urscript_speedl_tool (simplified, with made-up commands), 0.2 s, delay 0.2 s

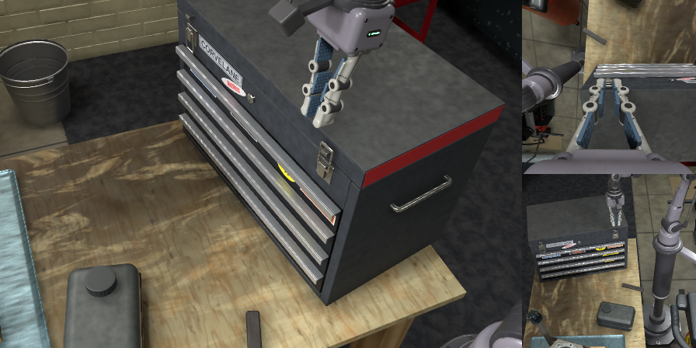R 98 433 519, -12 99 -7, -53 0 85, 11. Camera 821, 5 73 68, 100 -7 0

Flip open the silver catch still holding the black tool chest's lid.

speedl(in_tool([-0.002, 0.000, 0.000, 0.00, 0.00, 0.00]), a=5)
rq_move(228)
